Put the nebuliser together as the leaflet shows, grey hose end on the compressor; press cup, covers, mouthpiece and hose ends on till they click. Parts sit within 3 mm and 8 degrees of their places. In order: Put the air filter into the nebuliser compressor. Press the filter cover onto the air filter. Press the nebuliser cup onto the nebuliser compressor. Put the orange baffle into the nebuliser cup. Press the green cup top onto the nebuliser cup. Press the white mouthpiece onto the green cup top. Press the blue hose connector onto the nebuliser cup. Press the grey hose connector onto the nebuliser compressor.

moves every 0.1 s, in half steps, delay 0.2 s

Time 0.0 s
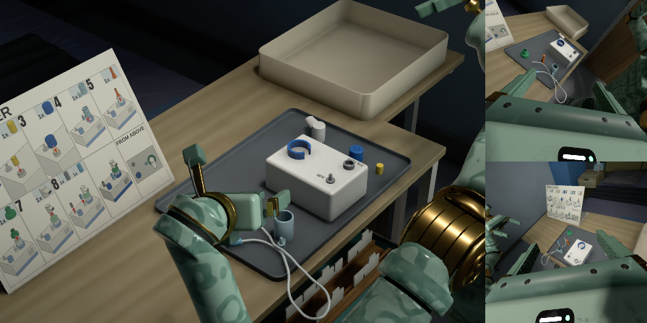C537 R570652571410544497499505600110e648676619 L499690486532545583595479475110e512725414

hold
B500503498
B500511492
R498498498 L498500498 B500521484
B499531477
B499539471
B500545466
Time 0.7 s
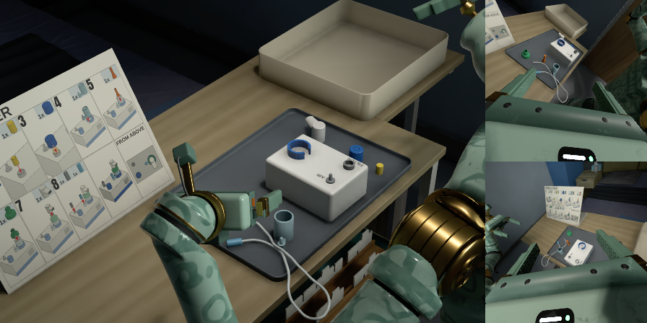C537 R568652569410544500503506600110e648676615 L495690486535546582594479472110e507725414

B500550463
L500500500 B500552461
B500552462
R502500500 B500550464
B500545467
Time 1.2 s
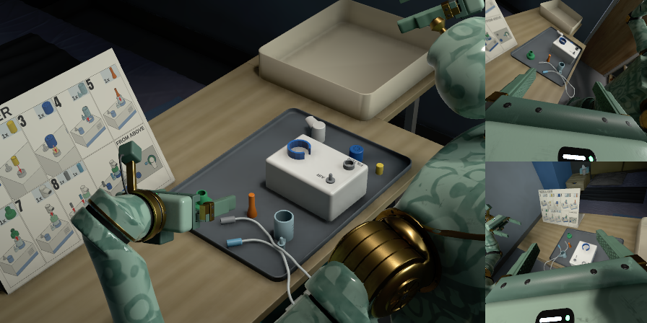C537 R562652558411544512516505599110e648675594 L478690486546545576589479459110e481725413

B500537472
B500529479
B499519486
B499508494
hold
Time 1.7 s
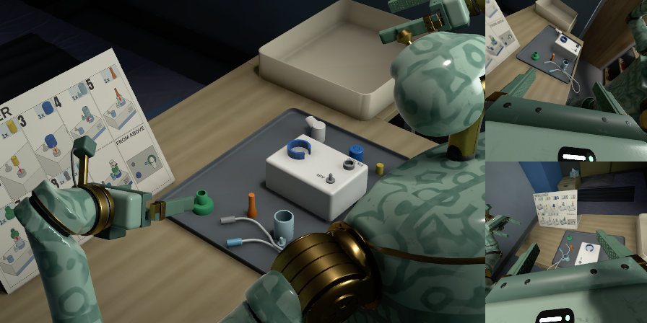C537 R556652550413544521526505596110e645676576 L465690488553545571584479450110e459725415

hold
hold
hold
hold
hold
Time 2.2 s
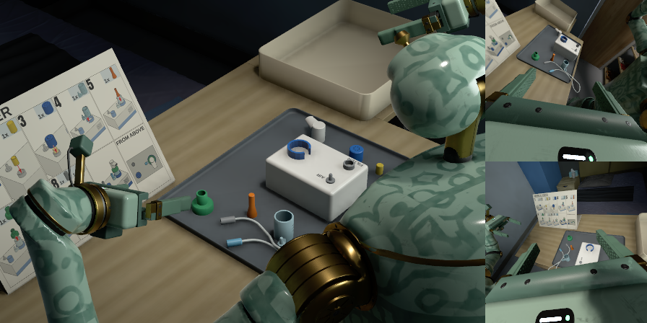C537 R556652550413544522527505596110e644676574 L465690488554545571584479450110e457725415

hold
hold
R504520509497504493460
R506544522497508487460
R507564534494512482460
R510582541492514478466
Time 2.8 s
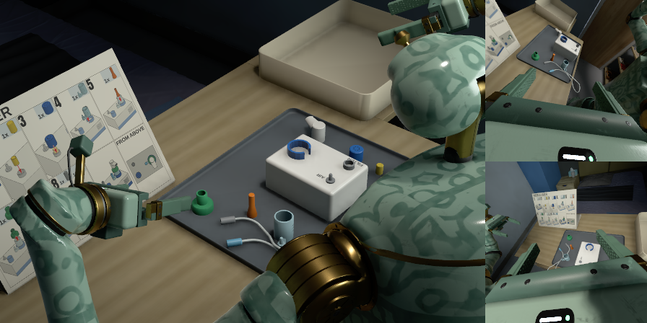C537 R556654550414546523528506596104e645676574 L465690488554545571584479450110e457725415

R513590544491516474500
R513592546489516473500
R513592546489516473500
R513590546489518473500
R513590544489518475500
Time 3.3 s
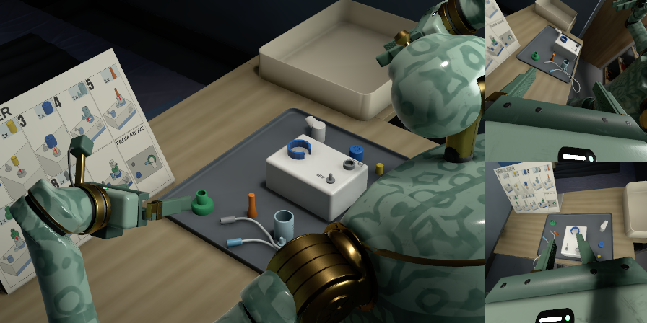C537 R559676562429565528541506591039e651682573 L465690488554545571584479450110e457725415

R514590542489516475500
R516590542487516475500
R513590544487518475500
R512590541487516477500
R513588537486514479500
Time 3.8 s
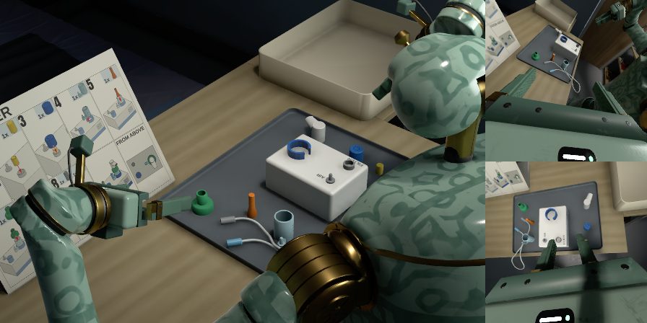C537 R562702574452583529556504583039e653687572 L465690488554546571584479450110e457725415

R511586533490514481500
R509582526491512486500
R505574517494508491500
R504568511497504493500
R503564507499504496500
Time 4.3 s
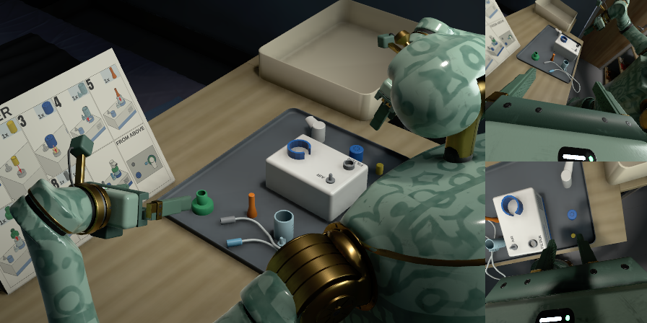C537 R565727584472593523567501574039e650694573 L465690488554546571584479450110e457725415

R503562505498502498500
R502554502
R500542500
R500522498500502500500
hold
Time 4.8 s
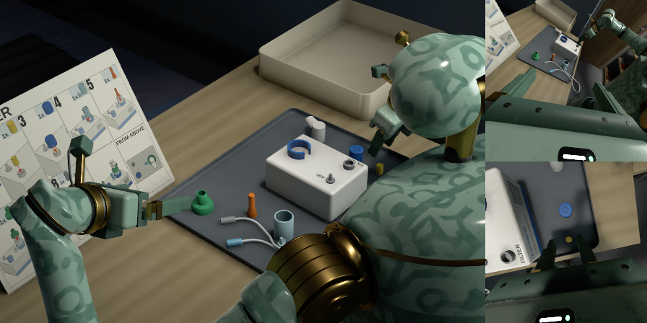C537 R566744586477595522569500572039e650702571 L465690488554546571584479450110e457725415

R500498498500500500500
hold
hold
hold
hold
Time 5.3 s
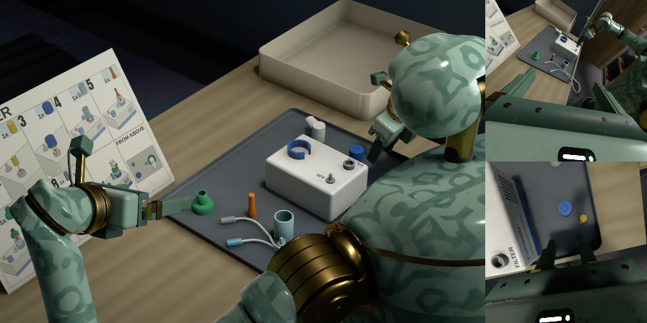C537 R566747586477595522570500572039e650703571 L465690488554546571584479450110e457725415

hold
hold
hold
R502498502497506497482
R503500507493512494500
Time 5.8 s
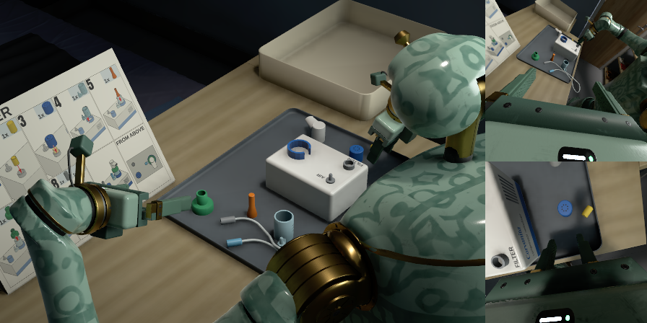C537 R566747586477595522569500572039e650703571 L465690488554545571584479450110e457725415

R503500513489520494500
R503502517488524491500
R503502517486526489500
R503502515484528488500
R503500515484528490500
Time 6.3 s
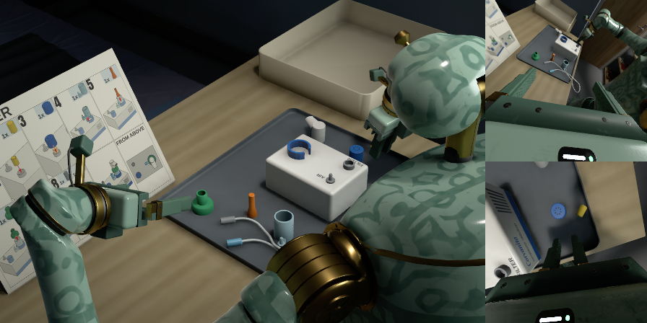C537 R567748589485597517579501562021e646702573 L465690488554546571584479450110e457725415

R503500517485528493500
R503500517483528492500
R501502515483528492500
R501502516483528494500
R501500516483526494500
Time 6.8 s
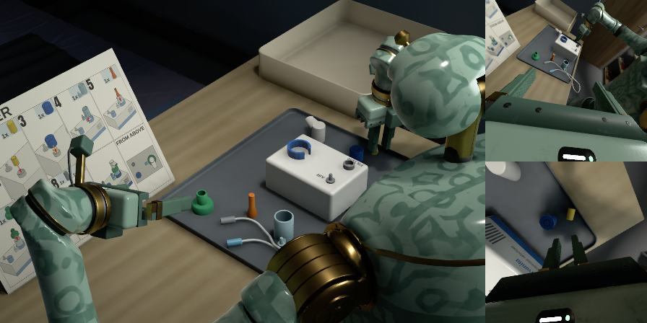C537 R567748593496600504592502538021e639701575 L465690488554546571584479450110e457725415

R501500516482526496500
R499500514482528496500
R501500515484526497500
R499500512484524497500
R500504510488520498500
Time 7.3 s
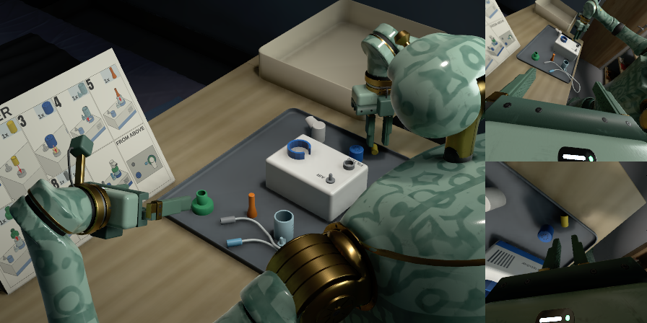C537 R567749598500599487599501512021e632700575 L465690488554546571584479450110e457725415

R499508506492512498500
R502506502
R502502500500502500500
hold
hold
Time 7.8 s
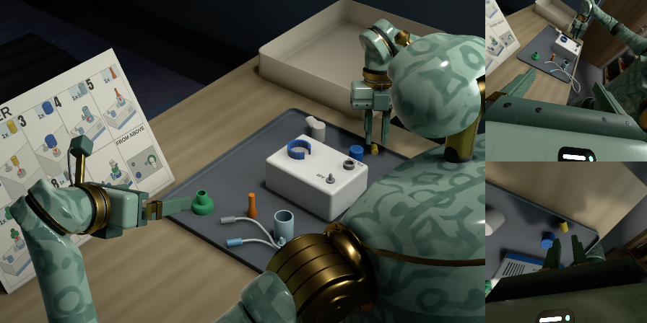C537 R567750600500597477600500497021e629701576 L465690488554546571584479450110e457725415

R500512502
R502524502500498500500
R502526500
R500524500
R500520500
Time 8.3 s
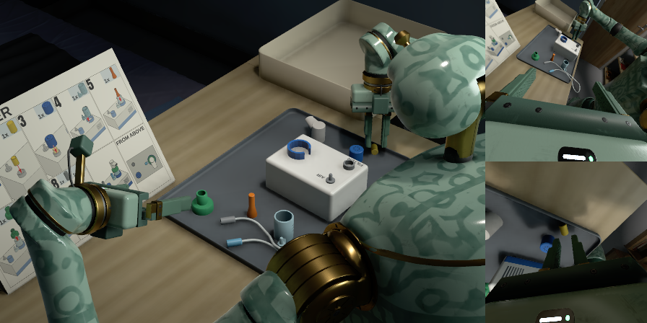C537 R567753601500597477600500497021e629702575 L465690488554546571584479450110e457725415

R500514500
hold
hold
R502498498500500500478
hold
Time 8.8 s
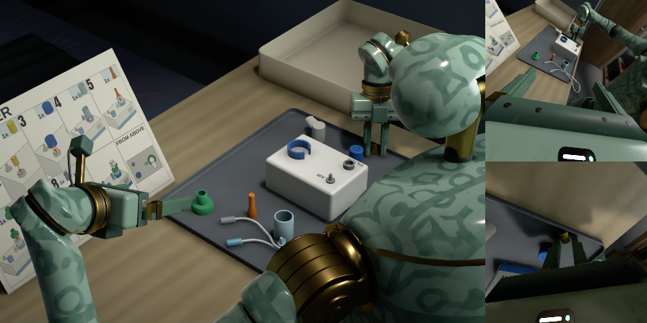C537 R567758601500597477600500498021e628704575 L465690488554546571584479450110e457725415

hold
hold
R500500498
R503496486
R506494473
R509494465
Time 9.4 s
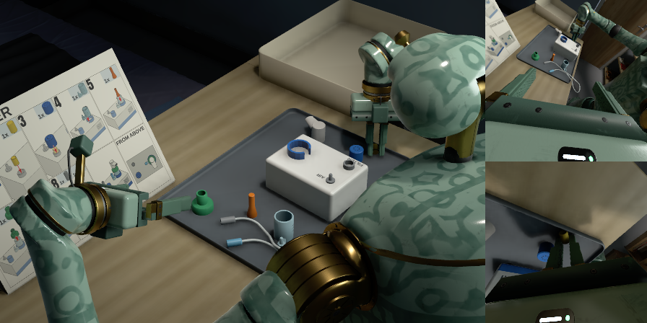C537 R567758601500597477600499498013e628704575 L465690488554546571584479450110e457725415

R509498465e524516495
R506502473e518516494
R504504480500500500511
R502502490
hold
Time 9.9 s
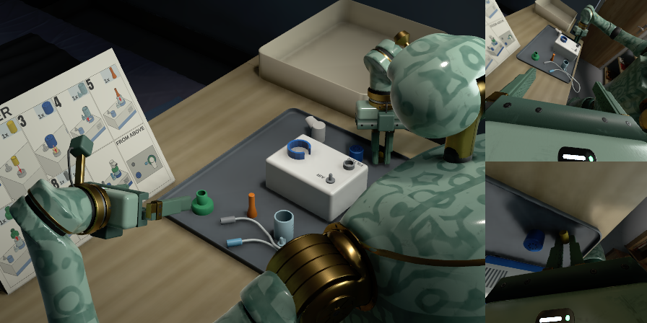C537 R569757593500598478600500498013e634707574 L465690488554545571584479450110e457725415

hold
R500498500
R502498511
R501500523
R500500527
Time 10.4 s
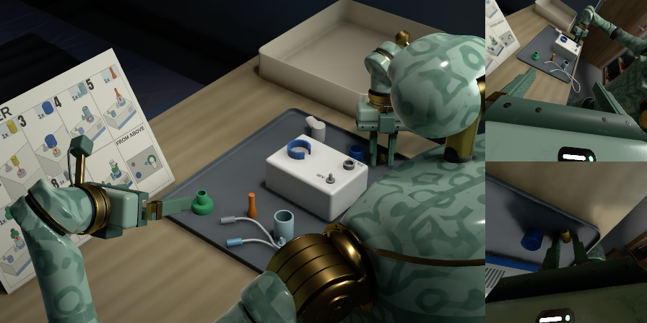C537 R569758592500598478600500498024e635708574 L465690488554545571584479450110e457725415

R501500523
R501502513
R501504504
R500504500
hold
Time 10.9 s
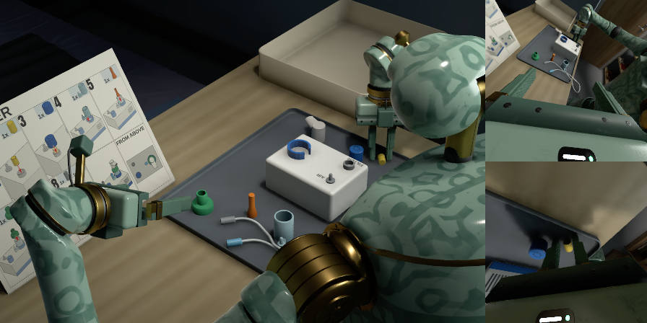C537 R569758598500597478600500498024e632706574 L465690488554546571584479450110e457725415

R500502500500500500475
hold
hold
R500502498
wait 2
R500478498502498502500
R501458496503496503500
